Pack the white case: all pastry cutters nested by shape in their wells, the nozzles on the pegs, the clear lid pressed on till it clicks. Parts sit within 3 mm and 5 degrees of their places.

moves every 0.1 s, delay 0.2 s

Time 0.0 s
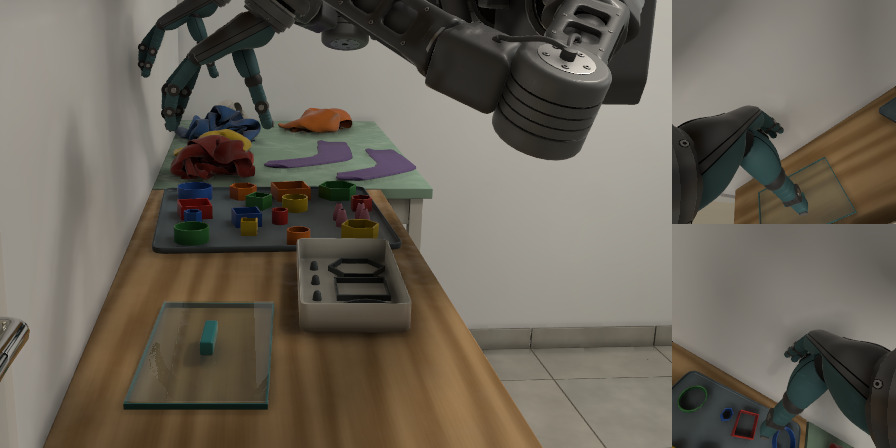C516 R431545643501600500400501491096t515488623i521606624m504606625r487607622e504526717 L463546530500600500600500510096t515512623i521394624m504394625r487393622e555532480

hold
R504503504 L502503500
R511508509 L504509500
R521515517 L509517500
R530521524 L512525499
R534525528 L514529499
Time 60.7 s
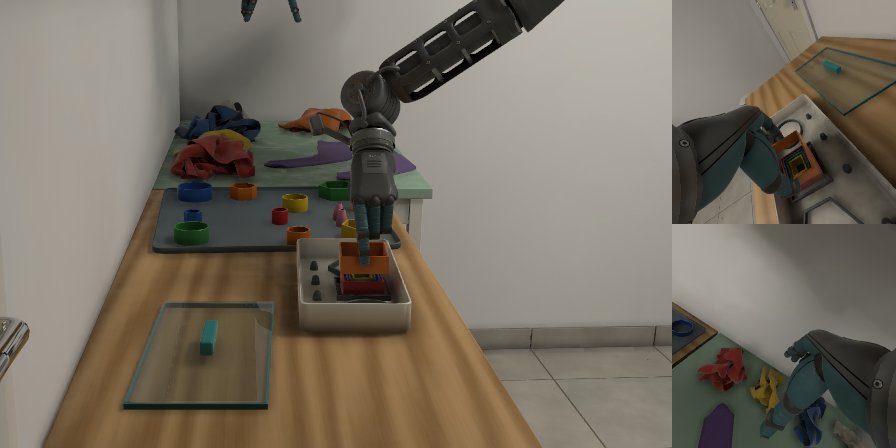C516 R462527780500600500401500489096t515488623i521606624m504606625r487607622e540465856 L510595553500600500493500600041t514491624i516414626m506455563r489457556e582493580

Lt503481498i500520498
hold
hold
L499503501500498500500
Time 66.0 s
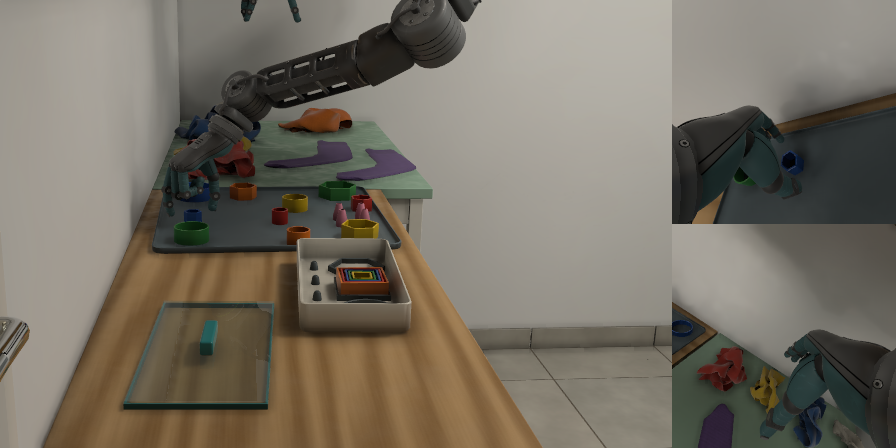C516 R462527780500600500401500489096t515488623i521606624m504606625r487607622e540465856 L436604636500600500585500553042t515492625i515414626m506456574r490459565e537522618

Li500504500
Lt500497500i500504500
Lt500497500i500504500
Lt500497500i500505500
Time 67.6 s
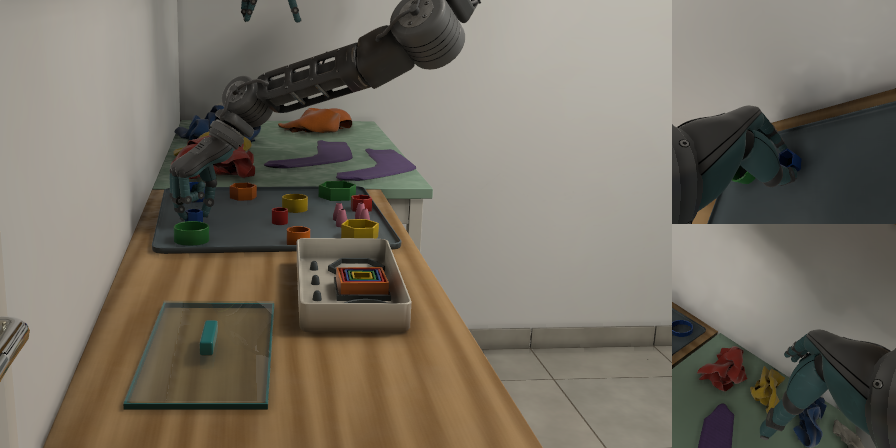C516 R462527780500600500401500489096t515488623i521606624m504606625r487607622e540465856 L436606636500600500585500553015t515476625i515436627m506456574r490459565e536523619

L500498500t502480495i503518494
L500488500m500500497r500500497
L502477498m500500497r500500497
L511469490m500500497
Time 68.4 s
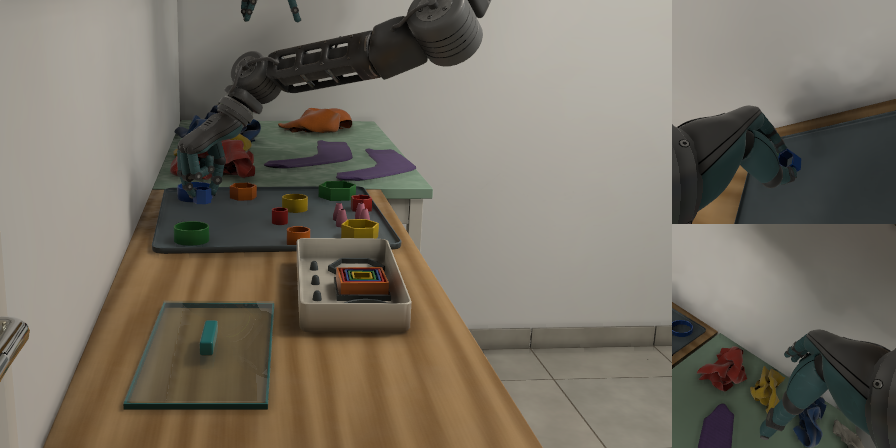C516 R462527780500600500401500489096t515488623i521606624m504606625r487607622e540465856 L444593629500600500585500553013t515475624i515438625m506456567r490459559e546520607

L544500462m500500497r500499498
L544500461
L545501461500499500500m500499498r500499499
L544501461
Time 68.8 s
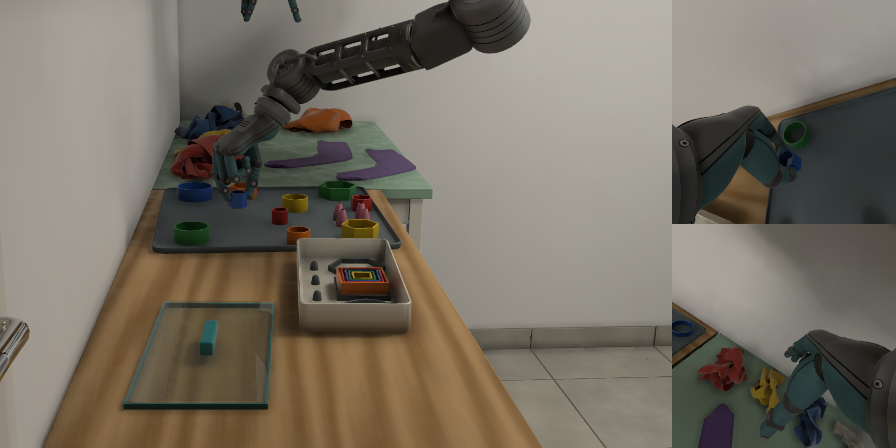C516 R462527780500600500401500489096t515488623i521606624m504606625r487607622e540465856 L460592616500600500584500554013t515475624i515438625m507456565r490458557e557514596

L544500462
L544500461
L544500461501499499500
L545501461e515455480
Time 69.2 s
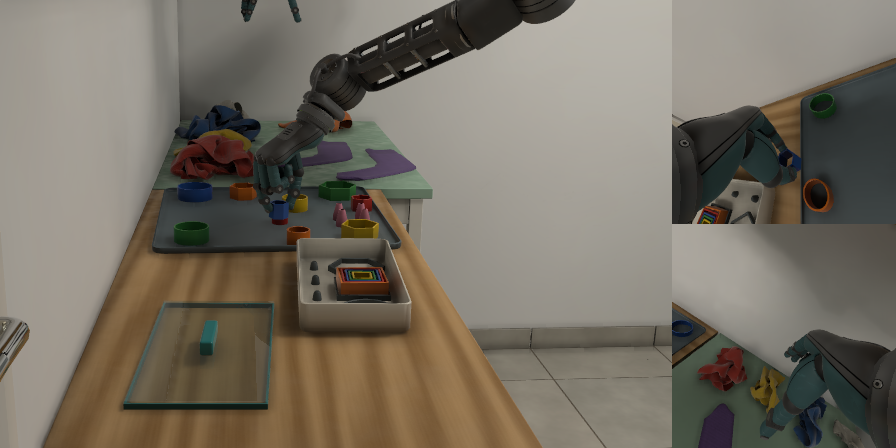C516 R462527780500600500401500489096t515488623i521606624m504606625r487607622e540465856 L478592601500600499584501555014t515475624i515438625m507455563r490457556e572502585

L545500462
L545501461
L543503464
L532507472500499499500
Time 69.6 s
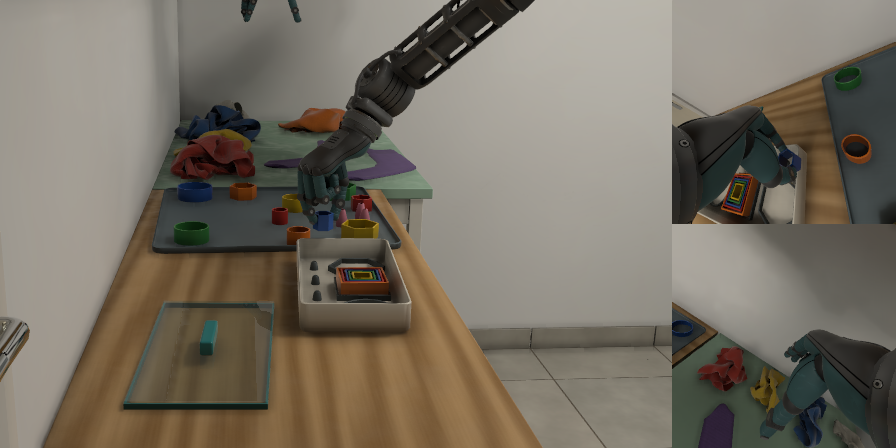C516 R462527780500600500401500489096t515488623i521606624m504606625r487607622e540465856 L497592586500600500583500555014t515475624i515438625m507455563r490457556e579484577

L520509483
L509507493
L504503497
hold
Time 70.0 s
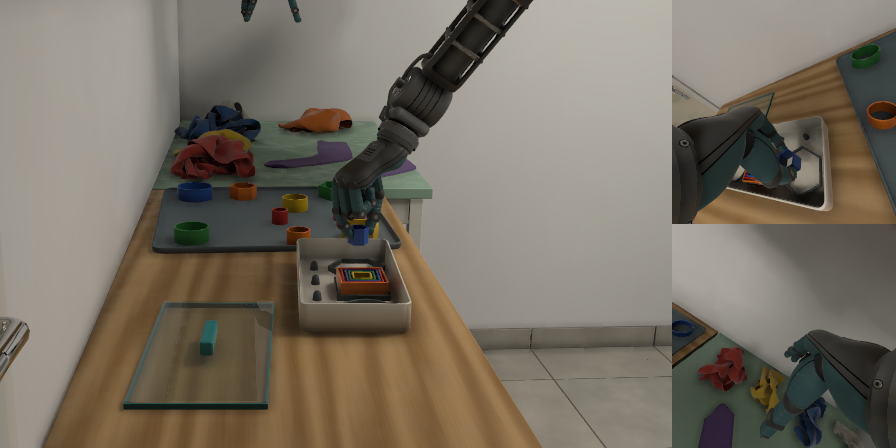C516 R462527780500600500401500489096t515488623i521606624m504606625r487607622e540465856 L508595576500600500583500556014t515475624i515438625m507455563r490457556e580474574

hold
L497503499
L495508498500501500500
L496515498
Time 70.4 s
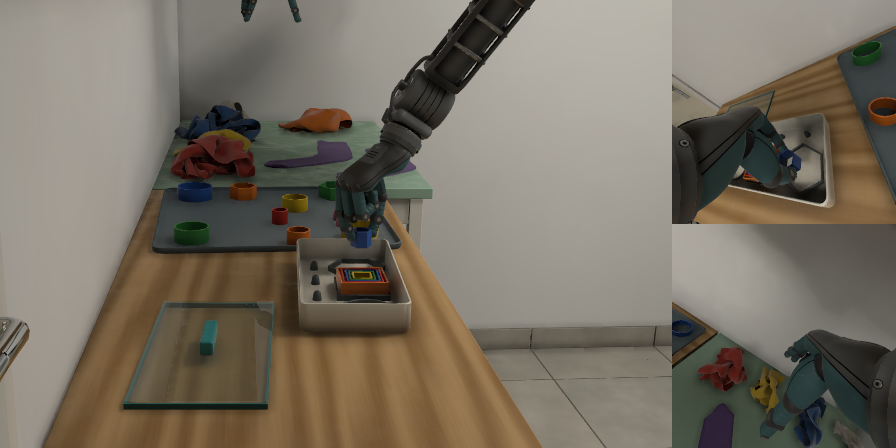C516 R462527780500600500401500489096t515488623i521606624m504606625r487607622e540465856 L509596576501600500583500556014t515475624i515438625m507455563r490457556e581475574

L499520500
L500520501
L500515501
L499510499
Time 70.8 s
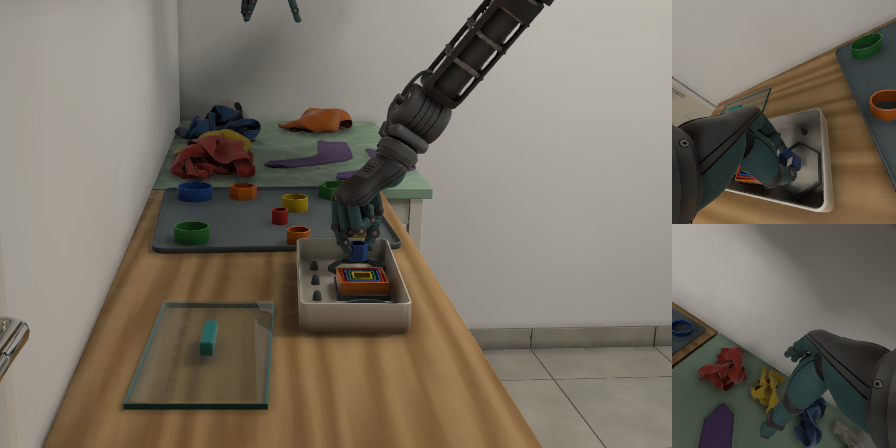C516 R462527780500600500401500489096t515488623i521606624m504606625r487607622e540465856 L508602575501600500583499555014t515475624i515438625m507455563r490457556e582481576

L500506499
L500503500500500501500
hold
L500500500
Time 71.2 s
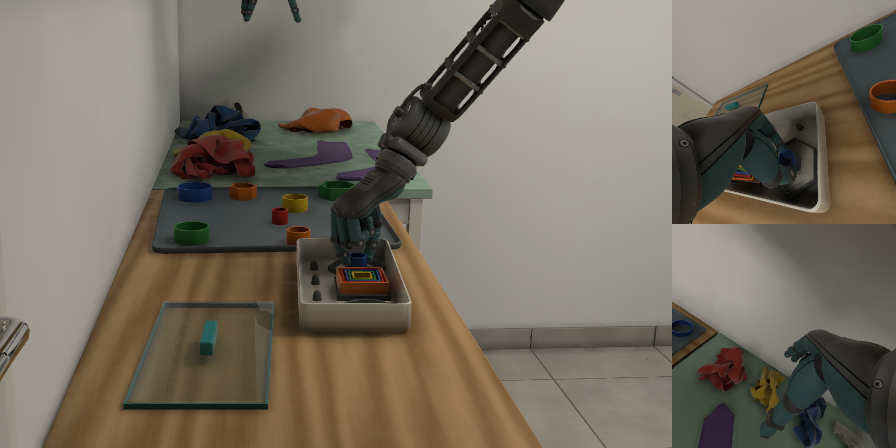C516 R462527780500600500401500489096t515488623i521606624m504606625r487607622e540465856 L508606575501600500583500555014t515475624i515438625m507455563r490457556e582486577

hold
Lt501485497i502513496
Lt500495499i501505499
Lt500501500i500499500
Lt500503500i500497500
L500500500t500505500i500495500
L500499500t500516499i500480499m500502503r500501504
L500497500t500515500i500481500m500501503r500501505
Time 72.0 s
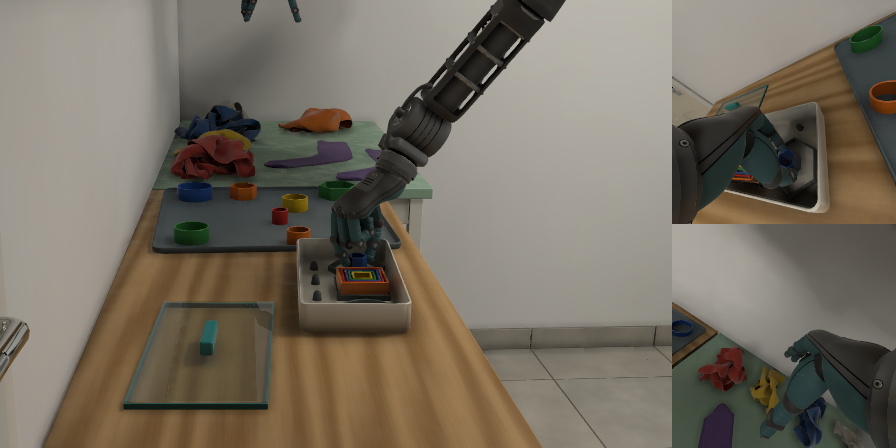C516 R462527780500600500401500489096t515488623i521606624m504606625r487607622e540465856 L507606575500600500583500556019t515478624i515434626m507455563r490457556e582486577

L500487500t500509500i500486500m500502508r500501505
L499476502500501500500t500501500i500496500m500501507r500501505
L494469516500505500500m500500506r500501505
L490472533500510500500m500499504
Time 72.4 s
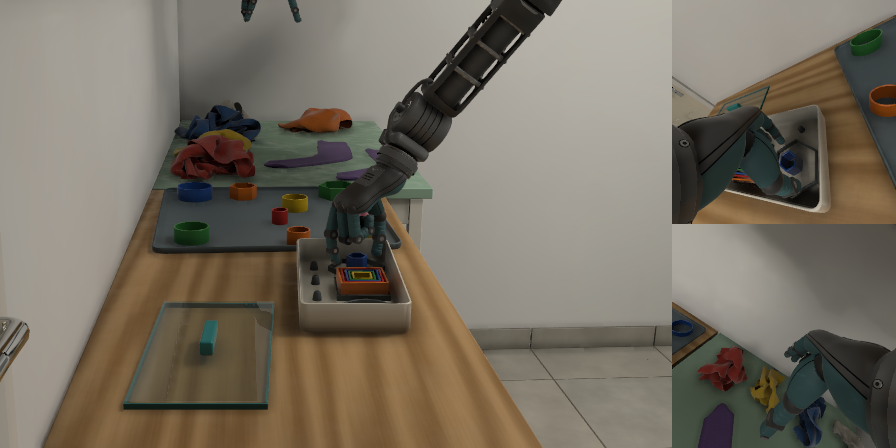C516 R462527780500600500401500489096t515488623i521606624m504606625r487607622e540465856 L507602575500600500583500555040t515491624i515416626m507457569r490459561e582484577

L485482548500513500500
L483493554500514500500
L481499558501514500500
L481500558501514500500
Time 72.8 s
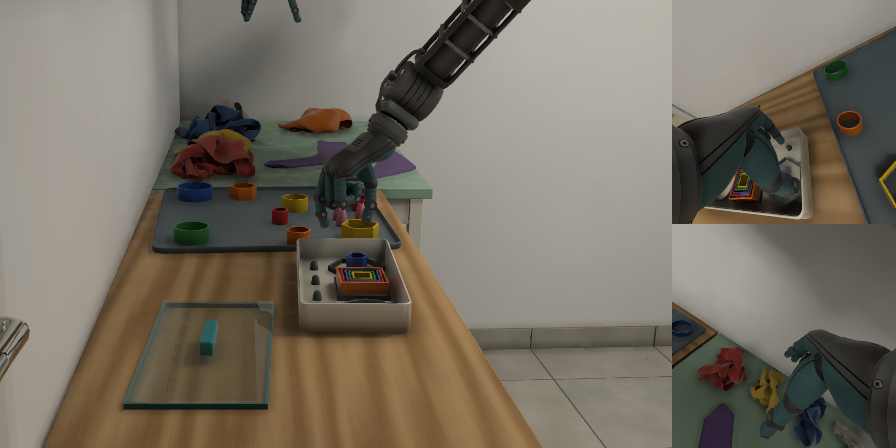C516 R462527780500600500401500489096t515488623i521606624m504606625r487607622e540465856 L502593592500600500591500541039t515490624i515416625m507456574r490460566e581479575

L481500558500514500500
L481500557500514500500e491530511
L481500557500514500500e487530513
L481499557500514500500
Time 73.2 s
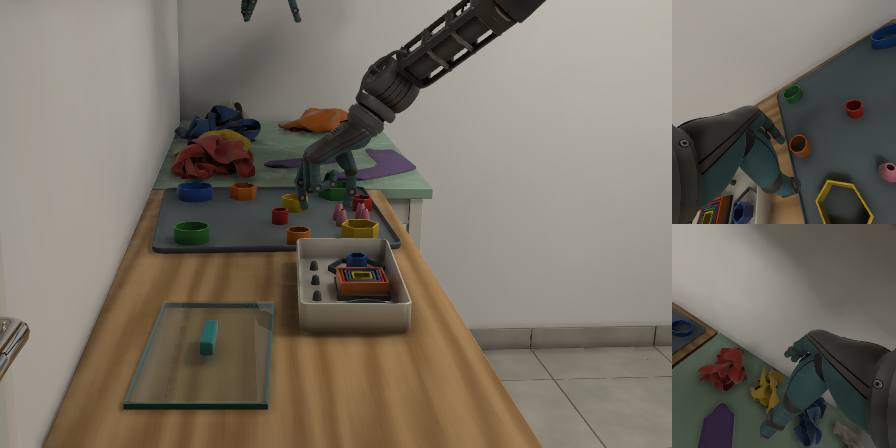C516 R462527780500600500401500489096t515488623i521606624m504606625r487607622e540465856 L494593612500600500597500525039t515490624i515416625m507456574r490460566e580488578

L482500558501514500500
L482500557501514501500
L482500556500514501500
L482500557500513500500
